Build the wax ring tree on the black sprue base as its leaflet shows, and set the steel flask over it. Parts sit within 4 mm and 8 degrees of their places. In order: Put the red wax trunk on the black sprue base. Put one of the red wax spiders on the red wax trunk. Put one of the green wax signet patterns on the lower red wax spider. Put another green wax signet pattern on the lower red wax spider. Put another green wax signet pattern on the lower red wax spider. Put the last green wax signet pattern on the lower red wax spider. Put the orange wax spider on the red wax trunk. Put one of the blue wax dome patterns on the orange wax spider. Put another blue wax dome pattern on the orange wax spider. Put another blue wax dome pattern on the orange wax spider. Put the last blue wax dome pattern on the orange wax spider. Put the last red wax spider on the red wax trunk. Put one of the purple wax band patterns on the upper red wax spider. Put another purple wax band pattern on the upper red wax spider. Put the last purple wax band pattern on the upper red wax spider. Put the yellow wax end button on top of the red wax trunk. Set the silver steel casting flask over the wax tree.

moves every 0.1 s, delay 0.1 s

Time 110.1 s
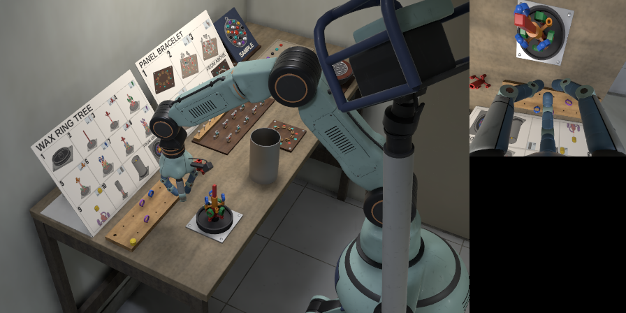C541 R470769529509600502419508442016t500484646i514508647m487508647e537662508

R478509518503546504500
R478508518502546504500
R478508518502547504500
R478509518501547503500
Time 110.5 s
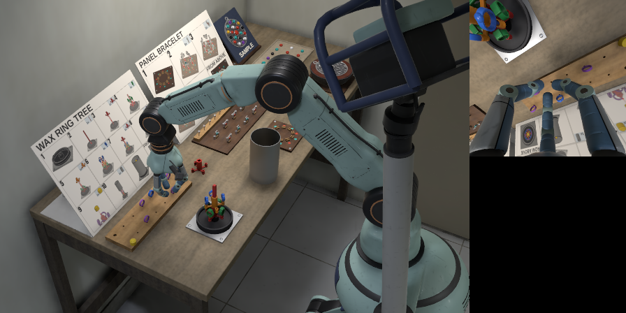C541 R460773537505600501400505507016t500484646i514508647m487508647e531670512

R478509518501547503500
R479509517501544503500
R480508515500541503500
R485506512500532503500
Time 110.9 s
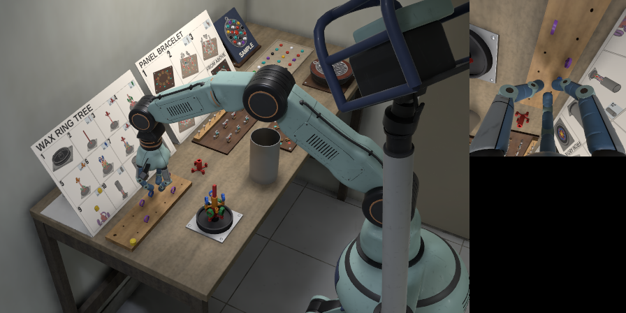C541 R451777544502600500427501568016t500484646i514508647m487508647e525679516

R490504509500522502500
R495502505500511501500
hold
hold
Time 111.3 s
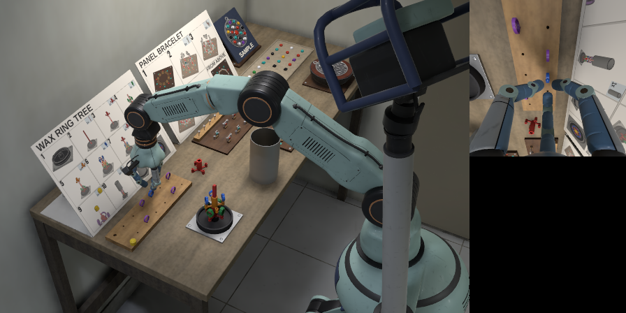C541 R447778547500600500449500586016t500484646i514508647m487508647e522684519

hold
hold
R500508499503501499500
R500516498505502498500
R500518498504501498500
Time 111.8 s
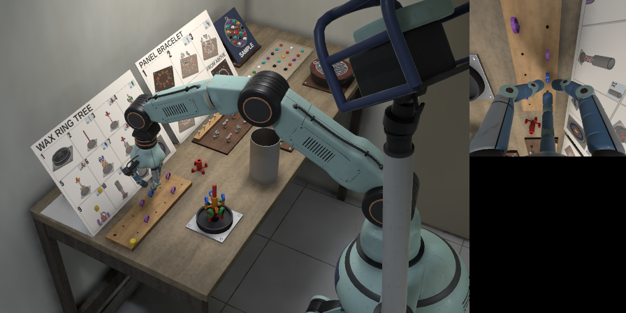C541 R447779547500600500449500586016t500484646i514508647m487508647e522685518

R500516499t500505500i495497500m505497500
R500510500
R501504501t500505500i495497499m505497499
R501500501t500505500i494497499m506497499
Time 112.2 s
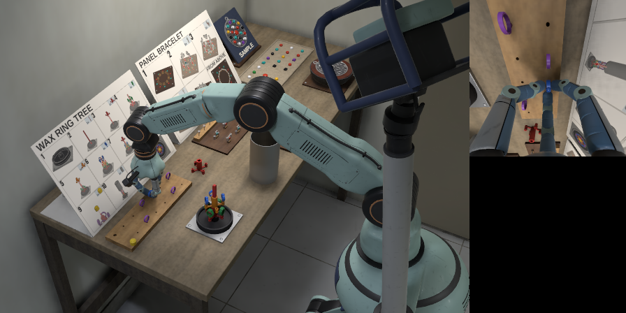C541 R447786547503600505450497586009t500488647i511506647m490506647e520688518

Rt500505500i495497500m501500500
R500500501t500505500i499500500
Rt500501499i498499498m503499498
R501500501m504498498
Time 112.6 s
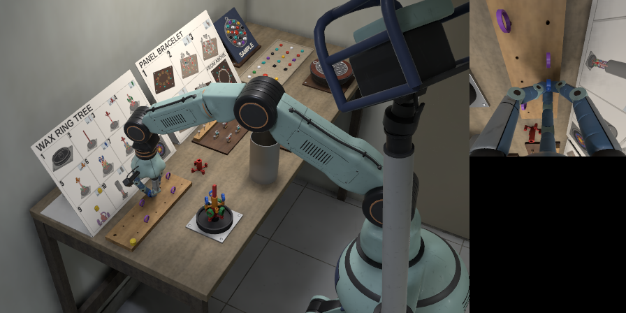C541 R447786547502600505450497586002t500492647i508505648m491505648e520687518

Rt500499499m503498499
hold
hold
hold
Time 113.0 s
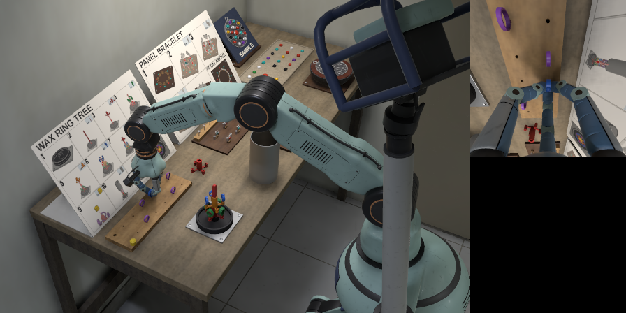C541 R447786548502600505450497586002t500491647i508505646m492505647e520687518

R500495500
R500488500500501500500
R501480499500502500500
R504475496500505500500
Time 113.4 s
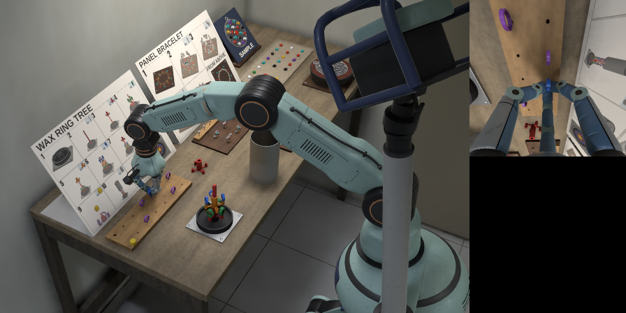C541 R447784548503600505450497587002t500491647i508504646m492504647e521686518

R513478485500515501500
R523484474499527501500
R531486465499536501500i499500500
R535487460499542501500
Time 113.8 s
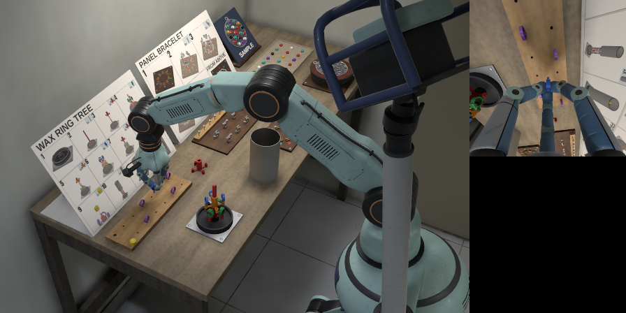C541 R453775541502600504471497596002t500491647i508504646m492504647e526676514

R537487458499544501500
R538487459498544501500i498499499
R540486460498545501500
R542486463498546500500
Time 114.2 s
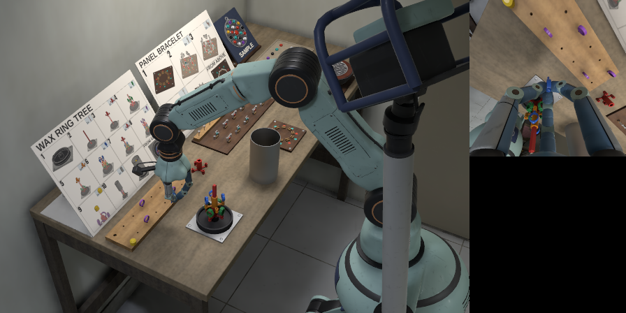C541 R467770526502600503526497597002t500491647i508505647m492504647e539660506

R547487474498546499500i498500499
R549489486498544499500
R542494498499538499500
R529501507499530499500
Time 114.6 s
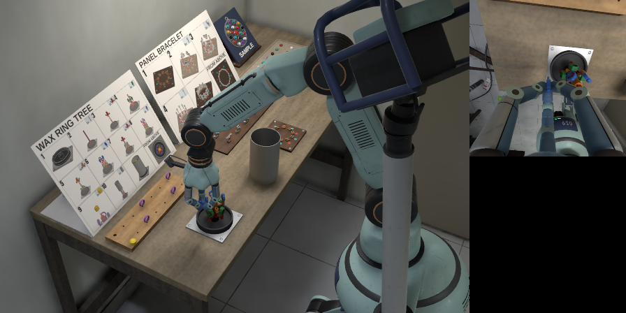C541 R489764512501600499585499552002t500491646i508505647m492504647e556649501

R512508513499521499500
R500511515499513499500
R498508510
R499503504
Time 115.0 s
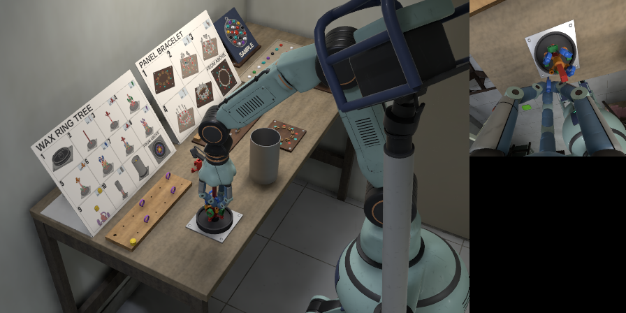C541 R496766517502600498598499521002t500491646i508505647m492504647e559647502

R500500500
hold
hold
hold
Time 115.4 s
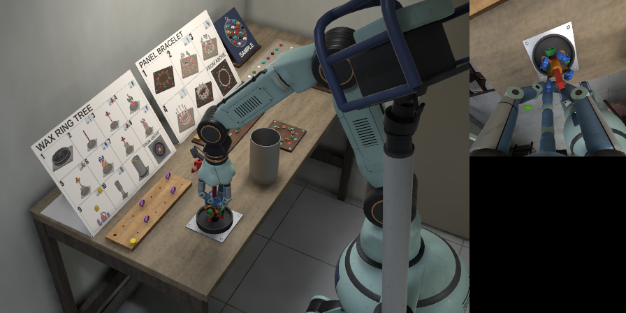C541 R496767517502600498598499520002t500491646i508505647m492504647e558648502

R500500500499504499500
R499501500498508499500
R499501501498509499500
R500501501498509499500
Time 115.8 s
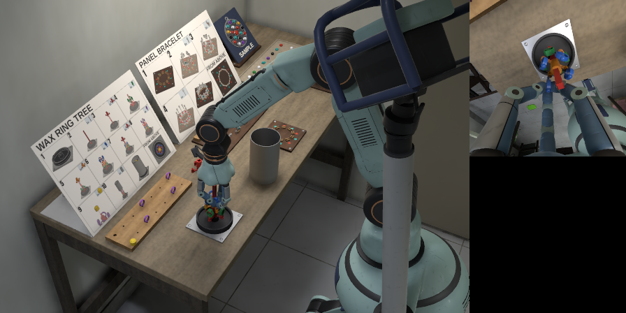C541 R496767517503600496599498513002t500491646i508505647m492504647e557648503

R500501500498510498500
R500501500498510498500
R500501500498509499500
R500501500498509499500
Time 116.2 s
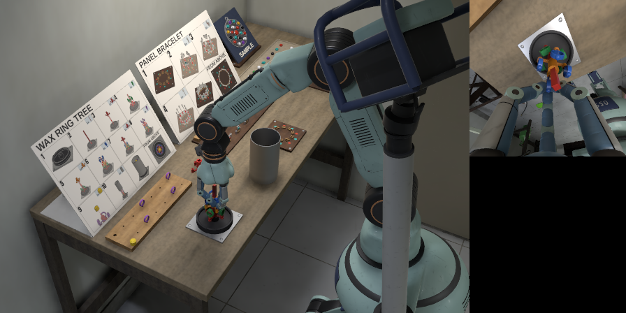C541 R496768517504600492600496499002t500491646i508505647m492504647e556649503

R499501500498509498500
R499501501498509498500
R500502501498508498500
R500503500498506499500
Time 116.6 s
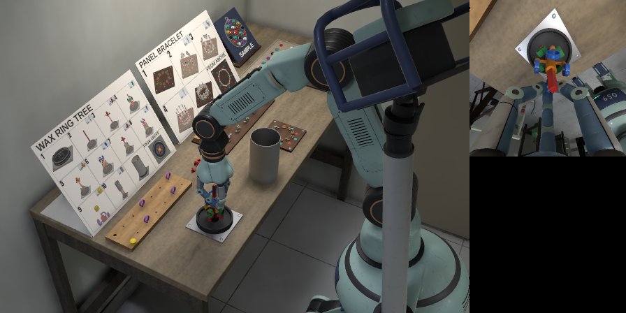C541 R495768517505599489599493487002t500491646i508505647m492504647e555650504

R500505500499504499500
R500506500
R501504500500500500500i499499500
hold
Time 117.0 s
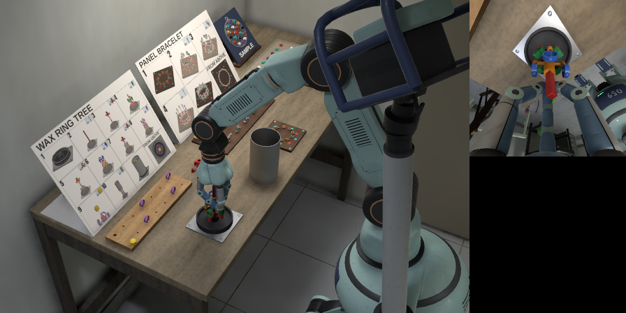C541 R496770517506599487598491480002t500491646i508505647m492504647e553651505

R501500501
Ri498499499
hold
hold
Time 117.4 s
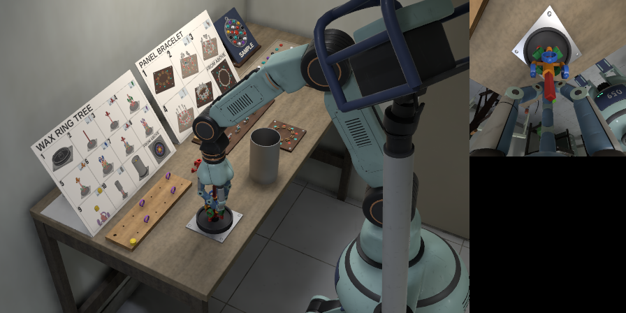C541 R496770518506599487598492481002t500491646i508504647m492504647e554651505

hold
hold
hold
hold
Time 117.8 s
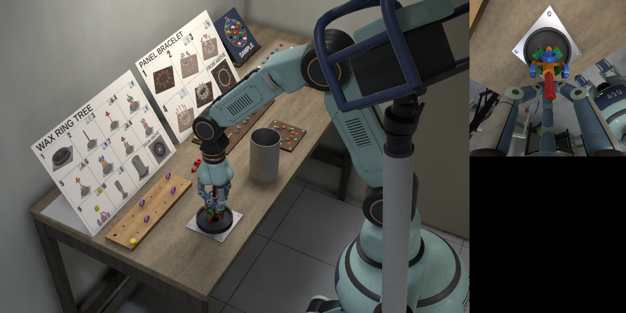C541 R496770518506599487598492481002t500491647i508504647m492504647e554651505

Ri498500499
hold
Rm502499498
hold
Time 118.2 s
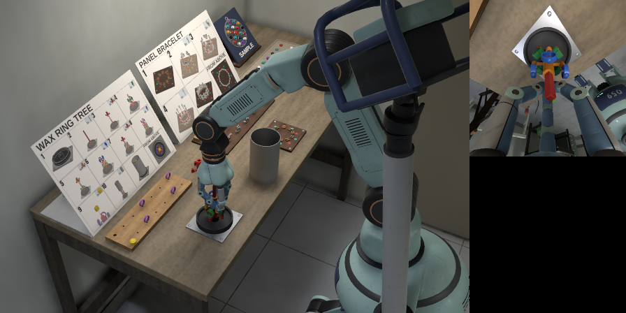C541 R496770518506599487598492481002t500491646i508504647m492504647e554651505

hold
hold
hold
hold
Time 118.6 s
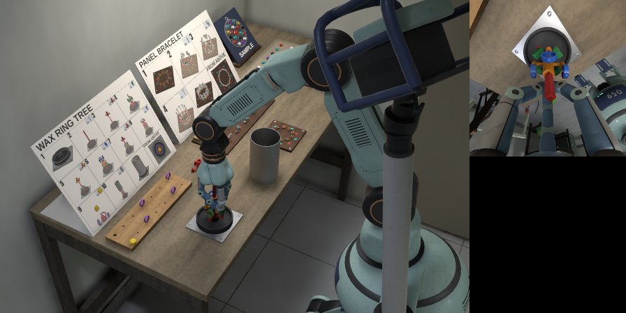C541 R496770518506599487598492481002t500491646i508504647m492504646e554651505

Rm502499499
hold
hold
R501500500
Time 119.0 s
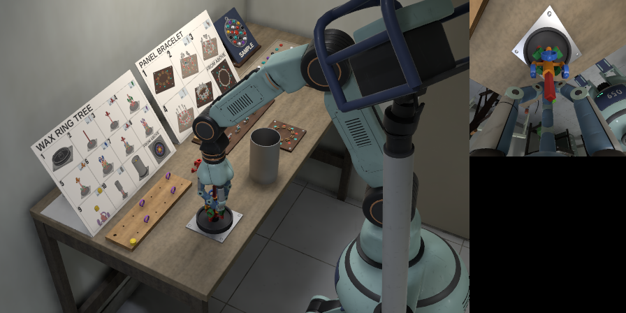C541 R496770518506599487598492481002t500491646i508504647m492504646e554651505

hold
R501500500
hold
hold
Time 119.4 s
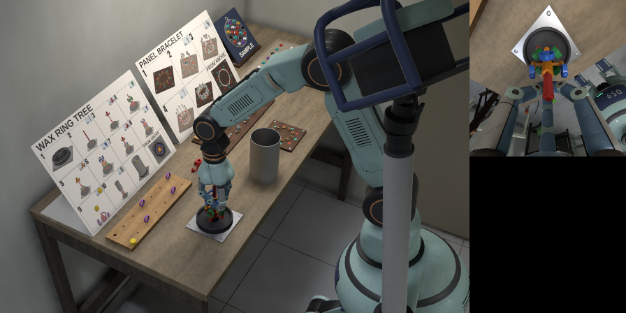C541 R496770518506599487598492481002t500491646i508504647m492504646e554651505

hold
hold
R499502500
R498503499m502499500
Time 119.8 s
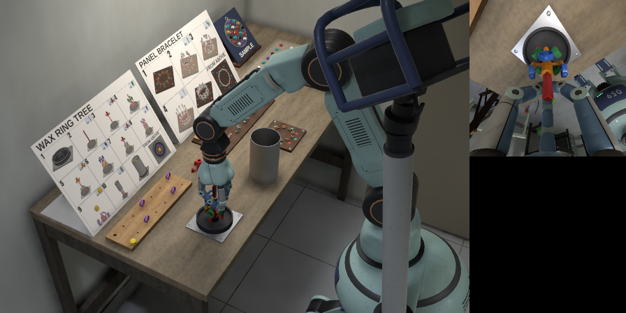C541 R496770518506599487598492481002t500491646i508504647m492504646e554651505

Ri499500500m501500500
R499501499t500499500i501501500m499500500
R500500499t500496500i503502500m497502499
R500500499t500494500i505503500m495503499
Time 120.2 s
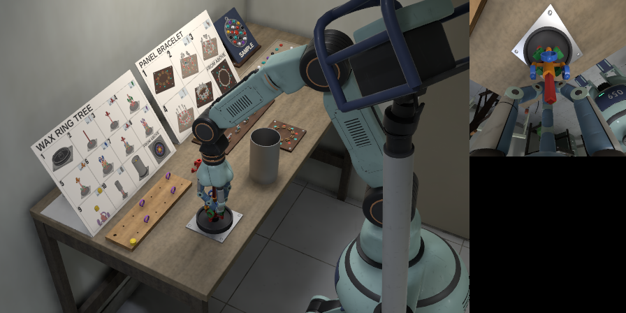C541 R496771517506599487598491481004t500490646i508505647m491505647e553651505

R501500498501498501500
R501500497503496502500
R501499496506493504500m499501501
R502499495509489506500
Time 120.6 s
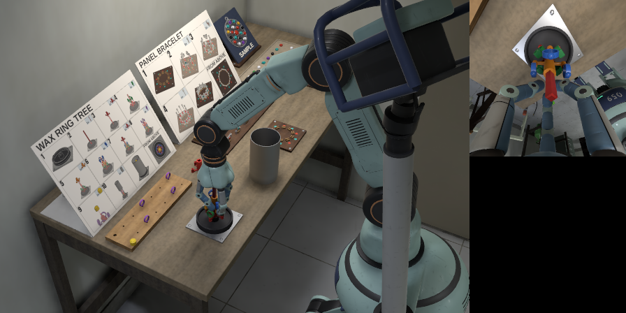C541 R496771516504599490599494485014t500485646i513508647m487507646e554650505

R505499498512485507500
R506499501514484507500i499499499m501500499
R505499502510488506500t500501500i498499499m502499499
Rt500501500i499500500m501500500
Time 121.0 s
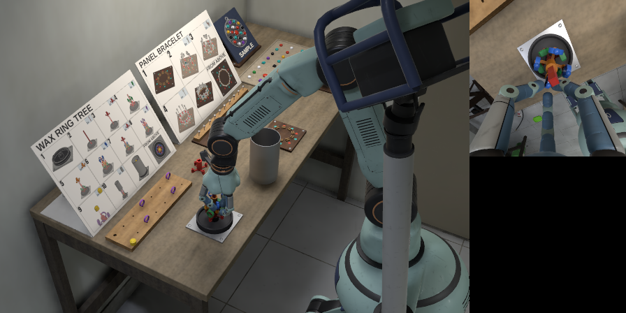C541 R498771516495600508600505506014t500485646i513507646m487508646e560647501

R501500501501499501500i499499500m501499500
R500500500
Rt500501500
hold
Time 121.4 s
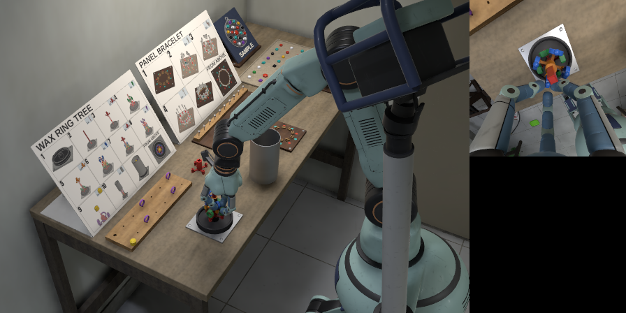C541 R498771517492599509599507508011t500486646i512507646m488507646e562646500

hold
hold
R503496496t500502500i499499500m502499500
R506490492500498499500t500501500i499500500m501500500
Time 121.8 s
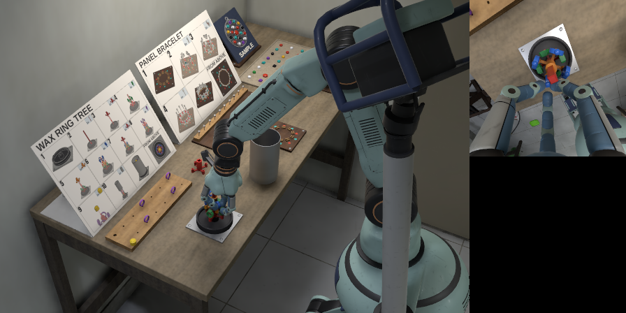C541 R498770517492599509599507508010t500487646i511506646m488507646e562646500

R505483493499492498500t500498500i502501500m498501500
R501478498498485497500t500493500i506504500m494504500
R496477506497476495500t500490500i508505500m492505500
R493478510496470494500i507504500m493504500
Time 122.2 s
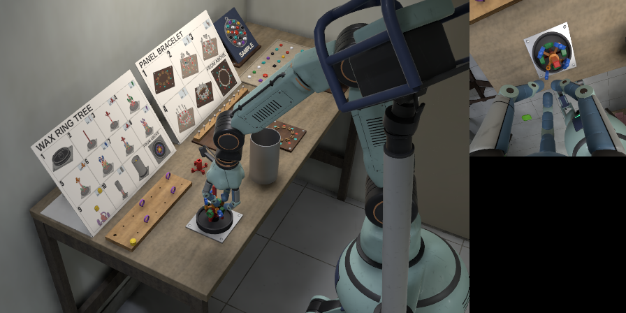C541 R500764514494600507598505520014t500485647i513507646m487508646e567644499

R493482510495473495500
R495488507496480497500
R497494503498489498500
R499498501
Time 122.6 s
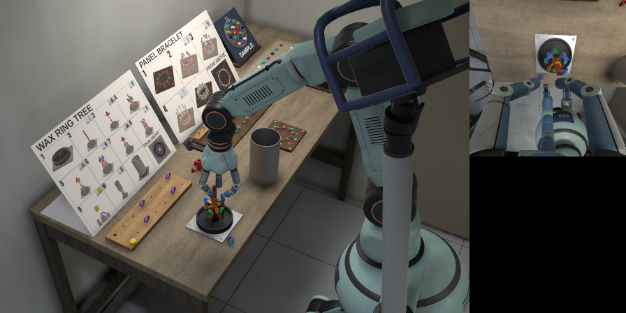C541 R497756518499600499583501556029t500477647i520511646m480511646e566644500

hold
hold
R499498503500492500500t500511500i490494500m509495500
R498495507500483500500
